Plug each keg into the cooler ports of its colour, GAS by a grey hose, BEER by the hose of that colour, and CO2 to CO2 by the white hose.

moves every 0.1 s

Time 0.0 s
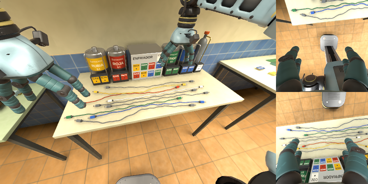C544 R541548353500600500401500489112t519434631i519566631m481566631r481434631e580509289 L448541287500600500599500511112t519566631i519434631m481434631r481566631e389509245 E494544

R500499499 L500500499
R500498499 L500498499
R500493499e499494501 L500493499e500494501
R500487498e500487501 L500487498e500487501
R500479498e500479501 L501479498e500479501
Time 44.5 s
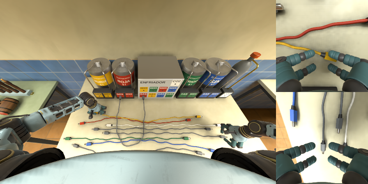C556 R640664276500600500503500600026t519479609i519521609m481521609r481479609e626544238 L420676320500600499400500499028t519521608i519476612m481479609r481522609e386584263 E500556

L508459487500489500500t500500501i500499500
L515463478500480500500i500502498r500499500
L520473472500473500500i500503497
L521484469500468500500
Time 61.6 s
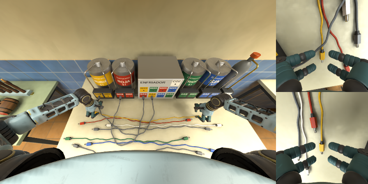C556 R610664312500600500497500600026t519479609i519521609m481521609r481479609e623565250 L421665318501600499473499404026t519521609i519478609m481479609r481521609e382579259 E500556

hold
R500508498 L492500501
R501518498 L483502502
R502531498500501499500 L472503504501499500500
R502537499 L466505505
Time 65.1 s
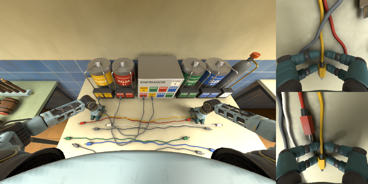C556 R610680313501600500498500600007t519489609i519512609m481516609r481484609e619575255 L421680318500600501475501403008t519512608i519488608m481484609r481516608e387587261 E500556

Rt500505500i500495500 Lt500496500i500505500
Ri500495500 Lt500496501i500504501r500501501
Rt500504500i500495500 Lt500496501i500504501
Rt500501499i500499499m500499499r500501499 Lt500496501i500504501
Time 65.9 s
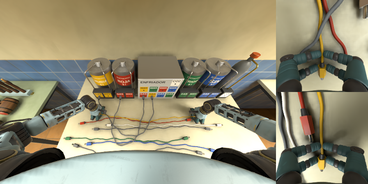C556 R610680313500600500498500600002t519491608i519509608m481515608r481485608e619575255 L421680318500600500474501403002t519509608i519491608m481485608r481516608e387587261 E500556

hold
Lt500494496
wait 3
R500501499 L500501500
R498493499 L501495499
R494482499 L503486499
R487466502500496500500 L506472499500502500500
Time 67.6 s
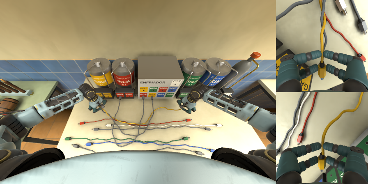C556 R580658324501600501441500581002t519491608i519509608m481515608r481485608e616575262 L427660325499600501437500423001t519509608i519491608m481485608r481515608e385581265 E500556

R430484516501467500500e474517534 L506495511501527501500
R427486513501468500500e470516536 L506496509501527501500
R426487510501470500500 L507497509501527501500
R425488507501472500500 L507499506501527500500
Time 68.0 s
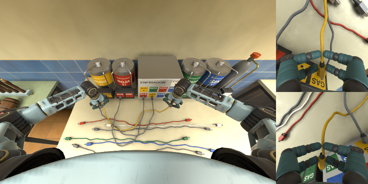C556 R556653329501600503415499553002t519491608i519509608m481515608r481485608e607581274 L429659329499600502415500447001t519509608i519491608m481485608r481515608e387581268 E500556

R426488505501473500500 L508501505501527500500
R425489504500474500500 L509505504501527500500
R426491504500474500500 L510511504501527501500
R432495505501477500500 L510521505500524501500
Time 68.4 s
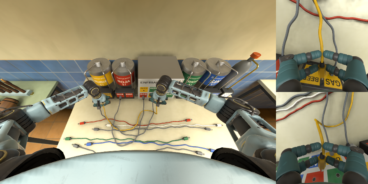C556 R530650331500600503403500523001t519491608i519509608m481515608r481485608e591586285 L432661331500600503403501478001t519509609i519491608m481485608r481515608e389582270 E500556

R440499506501480500500 L509527506501520501500
R453503506501484500500 L508528505501514500500
R466504505501488500500 L506522503501509500500
R481503503 L504513501
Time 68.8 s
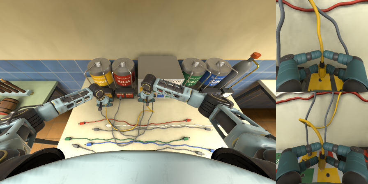C556 R512650333501600503400501502001t519491608i519509608m481516609r481485607e577587292 L435670333500600504400500497001t519509609i519492608m481485608r481515608e394586273 E500556

Rr500508496 L502506500500502500500
L502501499
R501499498500500501500
hold
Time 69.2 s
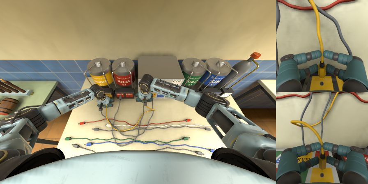C556 R510651334500600504400500499001t519492608i519509608m481516609r481487606e575587292 L435672334500600504400500499001t519509609i519492608m481485608r481515608e395586273 E500556

hold
R501500499m500490493
hold
R502500499
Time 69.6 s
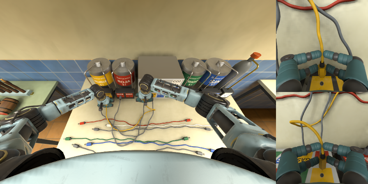C556 R510651334500600504400500499001t519492608i519509608m481516609r481487606e575587292 L435672334500600504400500499001t519509609i519492608m481485608r481515608e395586273 E500556

R503500499
hold
R502500499
R501500499
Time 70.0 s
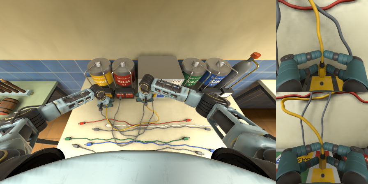C556 R510651334500600504400500499001t519492608i519509608m481516609r481487606e575587292 L435672334500600504400500499001t519509609i519492608m481485608r481515608e395586273 E500556

hold
hold
R501499504500499500500 L501499503
R501498508 L501499507
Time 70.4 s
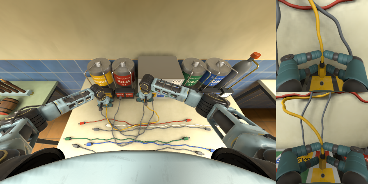C556 R510651335500600504400500499001t519492608i519509608m481516609r481487606e575587292 L435672334500600504400500499001t519509609i519492608m481485608r481515608e395586274 E500556

R501498510500498500500 L501499510
R501499509 L501499509
R501499508 L501499508
R501499508 L501498508501500501500
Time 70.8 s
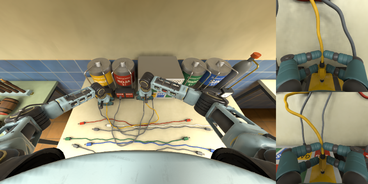C556 R510651338500600503400500497001t519492608i519509608m481516609r481487606e574586293 L435672337500600504400500499001t519509609i519492608m481485608r481515608e397587275 E500556

R500499508 L501498508
R500499508 L501499508
R500499508 L501500508
R501499509 L500499509
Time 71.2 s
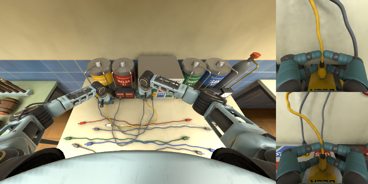C556 R510650342500600504400500497001t519492608i519509608m481516609r481487606e572586295 L435672341499600504400499499001t519509609i519492608m481485608r481515608e399587278 E500556

R501500509 L500499510
R501500509 L501499509
L501499507
hold
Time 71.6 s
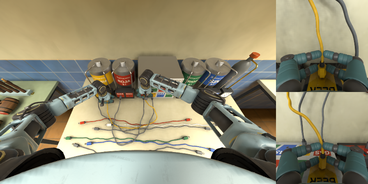C556 R510650344500600504400500497001t519492608i519509608m481516609r481487606e570585297 L435671343499600504400499499001t519509609i519492608m481485608r481515608e400588280 E500556

R501500505500500500500
hold
hold
Rt500509493i500486488m500485488r500512492 Lt500490492i500514489m500514490r500486490
R501500506t500513488i500480481m500479480r500518485 L500499507t500486488i500519482m500520483r500480483
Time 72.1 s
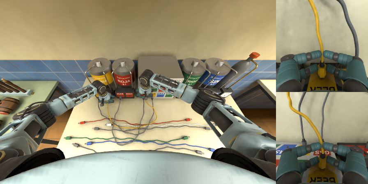C556 R510650344500600504400500497001t519492608i519508608m481515609r481487606e570585297 L435672343499600505400499499001t519509609i519492608m481486608r481515608e401588280 E500556

R501500508t500514488i500480480m500478480 L500499509t500486487i500520481m500520482r500480482
R501500510 L500499511t500486487
R501500511 L501499512r500480482
R501500511 L501500512
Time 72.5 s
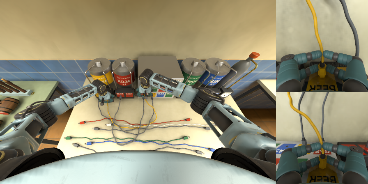C556 R510650346500600504400500497000t519492608i519508608m481515609r481488605e569585297 L435671345499600504400499499000t519509608i519492608m481486607r481515608e401588281 E500556

L501499511
hold
R501500505 L500500507
R501500502e503497501 L500500503
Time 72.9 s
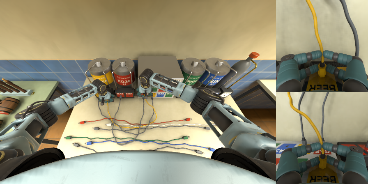C556 R510650346500600504400500497000t519492608i519508608m481515609r481488605e569585298 L435671345499600505400499499000t519509608i519492608m481486607r481515608e402588282 E500556

R501500501e503497501 L500500502
hold
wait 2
R501500501t500512490i500483483m500480482r500515489 Lt500488489i500517484m500517485r500482485
Rt500503496i500493492m500489490r500506496 Lt500497495i500507493m500509493r500490493
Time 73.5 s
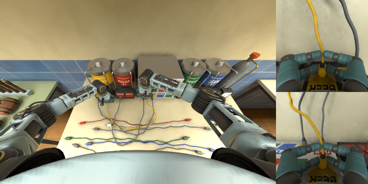C556 R510650345500600504400500497000t519492608i519508608m481515609r481488605e570585296 L435671344499600505400499499000t519509608i519492608m481486607r481515608e401588280 E500556

Rt500491500i500507499m500501497r500495502 Lt500508500i500492500m500497500r500501500
Rt500487502i500513501m500506500r500491504 Lt500512501i500487502m500493502r500506502
Rt500486502i500515502m500506499r500490504 Lt500513502i500485503m500493502r500507502
Rt500492501i500510502m500506500r500491503 L501500500t500508501i500489502m500493502
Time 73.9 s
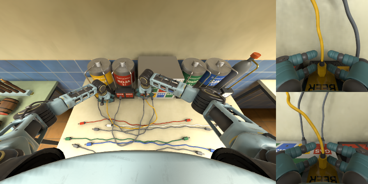C556 R510651344500600504400500497024t519479609i519519609m481520609r481480609e570584295 L435672344499600504400499499023t519521609i519481609m481480609r481520609e401587279 E500556

R501499497t500498500i500504501m500503500r500496501 L501499497t500502500i500495500m500497500r500503500
Rm500501500r500499500 L501499495i500499500m500499500
R500498495m500499500r500501500 Lm500501500r500499500
R501498497 L501498496m500501500r500499500
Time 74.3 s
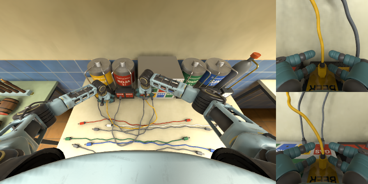C556 R510650343500600504400500497027t519479609i519521609m481522609r481478609e571585295 L435672343499600504400499499027t519521609i519478609m481478609r481522609e401587279 E500556

R501491496 L500489495
R501483493500501500500 L498479491500499500500
R502474483500506500500 L489471481500494500500
R503472471500513500500 L479470468499488499500
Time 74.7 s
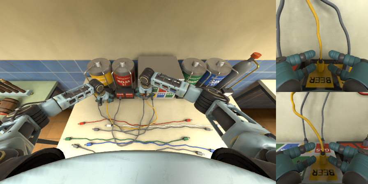C556 R510644340500600504400500501026t519479609i519521609m481521609r481479609e573584295 L433665339499600505400500496026t519521609i519479609m481479609r481521609e396585276 E500556

R505478460499521500500 L464476456499481499500
R506487453499527501500 L452483450499478499500
R507497449499530501500 L443491449499477499500
R508504447499531501500 L439495450498477499500
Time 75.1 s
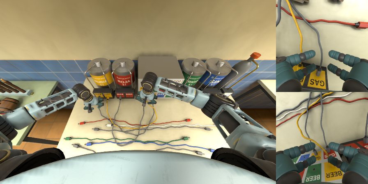C556 R512640325500600504405499531026t519479609i519521609m481521609r481479609e581586291 L417659323500600504404501471026t519521609i519479609m481479609r481521609e382577262 E500556

R508510446499532500500 L437497451498478499500
R508512446498532500500e515516478 L437497452498478500500
R508514446498532500500 L437498452499479500500
R508514446498531501500 L437498452499479500500
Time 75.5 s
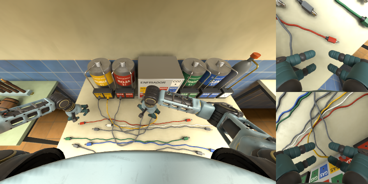C556 R515644307501600503424499565026t519479609i519521609m481521609r481479609e587592283 L395659307500600503415501447026t519521609i519479609m481479609r481521609e373562248 E500556

R508514445499531501500 L438498451499479500500
R509513445499531501500 L438497451499479500500
R508513445499531500500 L439497450499479499500
R508512445499531500500 L439497450499479499500e501469481
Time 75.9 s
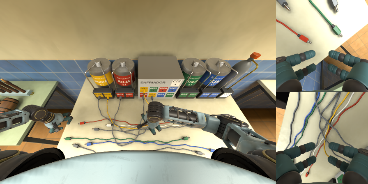C556 R517648290501600502448499586026t519479609i519521609m481521609r481479609e592598273 L376658292500600502429501430026t519521609i519479609m481479609r481521609e371547239 E500556

R508513446499532500500 L439497450499479500500e502476483
R508512445499532501500 L439497450499479500500
R508512445499532501500 L440497450499480500500
R508512444499531501500 L441497450499480500500
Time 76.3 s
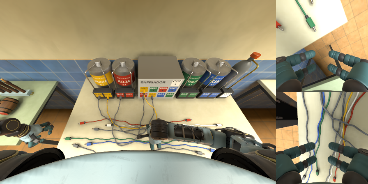C556 R520653270500600501489499599026t519479609i519521609m481521609r481479609e595602260 L352657273501600501451501413026t519521609i519479609m481479609r481521609e372539234 E500556

R508511447499528500500e509504466 L445498454499481500500
R507509452499525500500 L451498459499482500500
R506507462500520500500 L462498468500485500500
R505506471500515500500 L473499477500488500500
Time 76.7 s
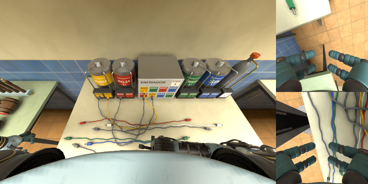C556 R522656254500600500518500598026t519479609i519521609m481521609r481479609e599604249 L336657260501600501470501405026t519521609i519479609m481479609r481521609e372540232 E500556

R504503483 L485499486
hold
R501500498 L500499498499499501500
hold
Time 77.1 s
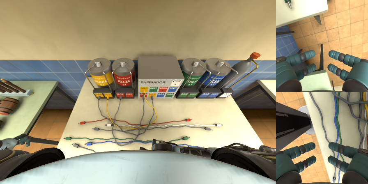C556 R523657251500600500522500597026t519479609i519521609m481521609r481479609e599604246 L333657257501600500474501403026t519521609i519479609m481479609r481521609e372541232 E500556

hold
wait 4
L502499500
hold
L502499500
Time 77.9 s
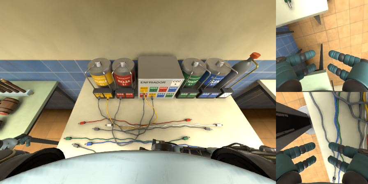C556 R523657251500600500522500598026t519479609i519521609m481521609r481479609e599604246 L334657257501600500475500403026t519521609i519479609m481479609r481521609e372541232 E500556

hold
hold
B500497500
B500489500
B501476500
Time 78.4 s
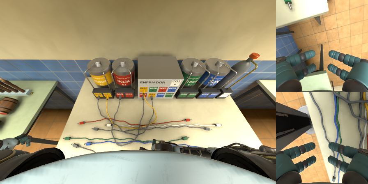C556 R523657251501600500522500598026t519479609i519521609m481521609r481479609e601604246 L334658257501600500475500403026t519521609i519479609m481479609r481521609e374541232 E500556

R504500500500501501500 B502463499
R506501500 B502452499
B502443499
B503436499
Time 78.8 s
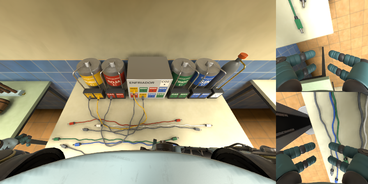C556 R524657251500600500523500597026t519479609i519521609m481521609r481479609e597603246 L334657257501600500475500403026t519521609i519479609m481479609r481521609e369540231 E500556

B503433499
B503433499
B503434499
B503438499
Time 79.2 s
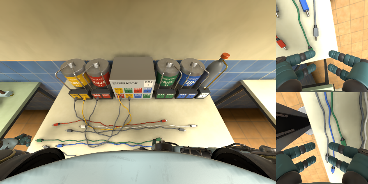C556 R523657251500600500523500597026t519479609i519521609m481521609r481479609e596604246 L334657257501600500475500403026t519521609i519479609m481479609r481521609e369541232 E500556

B502446499
B502455499
B501466499
B501479500
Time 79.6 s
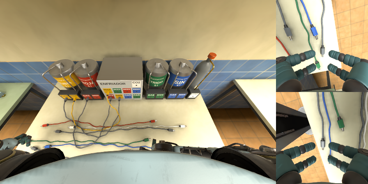C556 R522657251499600500523500597026t519479609i519521609m481521609r481479609e596604246 L333656257500600500475500403026t519521609i519479609m481479609r481521609e369541232 E500556

B500492500
hold
hold
hold
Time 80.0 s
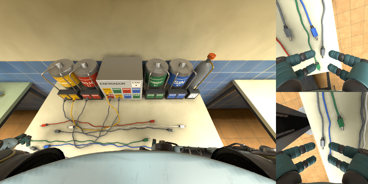C556 R523657251500600500523500597026t519479609i519521609m481521609r481479609e600604246 L334657257501600500475500403026t519521609i519479609m481479609r481521609e373541232 E500556

hold
hold
hold
hold
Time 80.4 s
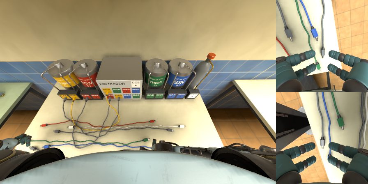C556 R523657251500600500523500597026t519479609i519521609m481521609r481479609e599604246 L333657257500600500475500403026t519521609i519479609m481479609r481521609e372541232 E500556

hold
R500509499500498500500 L499509499500501500500
R500519499500495500500 L498518498500502500500
R500531499500492500500 L497529498500503501500
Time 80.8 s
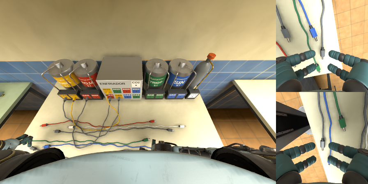C556 R523661251500600500520500598026t519479609i519521609m481521609r481479609e599604246 L333661257501600500473500404026t519521609i519479609m481479609r481521609e372543233 E500556

R498537500500490500500 L495537498500503501500
R498541500500491500500 L495542497500503501500
R499541500500492500500 L495542497500503501500
R500534499 L497535498
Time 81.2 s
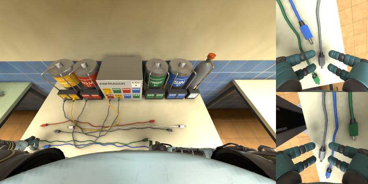C556 R522675251501600500509500600026t519479609i519521609m481521609r481479609e597605246 L331675256501600500470500405026t519521609i519479609m481479609r481521609e372555239 E500556

R501525499500498501500 L500525499
R501514500500504501500 L505513498500497501500
R501506501500509501500e499500500 L509506498500495500500
R501501502500511501500 L508503498500495500500
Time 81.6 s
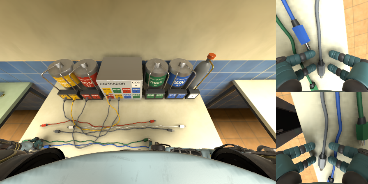C556 R522680251500600500514500599026t519479609i519521609m481521609r481479609e596606246 L332680256500600500473500404026t519521609i519479609m481479609r481521609e373561242 E500556

R501500502500510500500 L505504499
R501503501500507500500 L502505500
R501505500
L502504500
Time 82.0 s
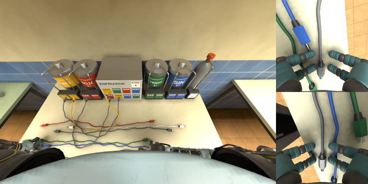C556 R521681252500600500522500598026t519479609i519521608m481521608r481479609e595607245 L332681256500600500474500403026t519521608i519479608m481479608r481521608e372562242 E500556

Lt500500501r500501501
Rm500500501
Rt500500501 Lm500500501
hold
Rt500504501i500496501m500496501r500504501 Lt500496501i500504501m500504501r500496501
hold
Rt500505501i500496501m500496501r500504501 L502504500t500496501i500504501m500504501r500496501
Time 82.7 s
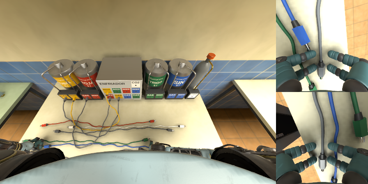C556 R521680252500600500522500598021t519482609i519519609m481519608r481481609e595606245 L332681256500600500474500403021t519518608i519481608m481481608r481518608e372562242 E500556

Rt500505500i500496500m500496500r500505500 Lt500496501i500504501m500504501r500496501
Rt500505500i500496500m500496500 Lt500496501i500504501m500504501r500496501
Rt500505500i500496500m500501500r500499500 Lt500496501i500504501m500499501r500501501
Rt500504501i500496501m500501501 Lt500495500i500505500
